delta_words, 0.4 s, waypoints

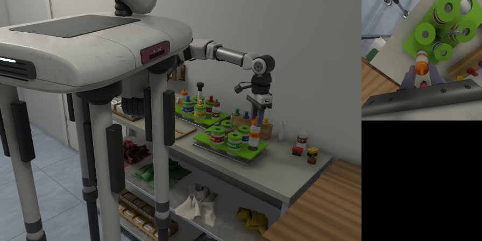R 302 552 1203, 0 100 0, -30 0 96, 32. Base. Camera 709, 1 42 91, 100 -2 0

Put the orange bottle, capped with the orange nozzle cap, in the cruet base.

R down 18 near 2 cw 5 close 32 B500500500
